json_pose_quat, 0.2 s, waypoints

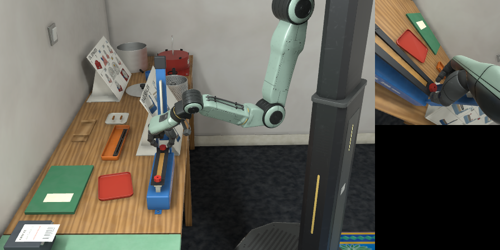R 447 348 124, 22 -30 -93, 86 51 4, 20, tips 19 29 149, 20 83 150, 8 53 86, -13 49 79. Base. Camera -492 1414 941, 54 -71 -46, -81 -59 -4
{"arm": {"position": [0.447, 0.348, 0.124], "rotation": [0.174, 0.489, 0.851, -0.077], "gripper": 0.020, "thumb": [0.019, 0.029, 0.149], "index": [0.020, 0.083, 0.150], "middle": [0.008, 0.053, 0.086], "ring": [-0.013, 0.049, 0.079]}, "base": [0.000, 0.000, 0.000]}

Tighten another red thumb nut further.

{"arm": {"position": [0.436, 0.364, 0.149], "rotation": [0.159, 0.451, 0.875, -0.070], "gripper": 0.019, "thumb": [0.020, 0.030, 0.149], "middle": [0.008, 0.053, 0.089], "ring": [-0.013, 0.048, 0.079]}, "base": [0.000, 0.000, 0.001]}
